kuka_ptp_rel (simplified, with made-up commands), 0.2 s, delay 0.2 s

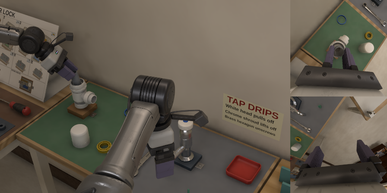R joints 94 29 -82 81 -88 100 -127, 603 -151 308, 0 0 -100, 0 -100 0, 94. L joints 85 89 -101 110 86 -34 -2, 482 477 171, 60 -25 -76, -39 -92 0, 26. Torso joints 470. Base. Camera 417 -823 1003, 19 77 -60, 96 -29 -6

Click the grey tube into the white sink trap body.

R: PTP_REL {A1 -0.01, A2 0.13, A3 0.00, A4 0.23, A5 0.05, A6 0.05, A7 0.10}
L: PTP_REL {A1 -0.84, A2 -0.24, A3 -0.46, A4 -0.22, A5 -0.56, A6 1.19, A7 0.23}
L: GRIP(0.0)
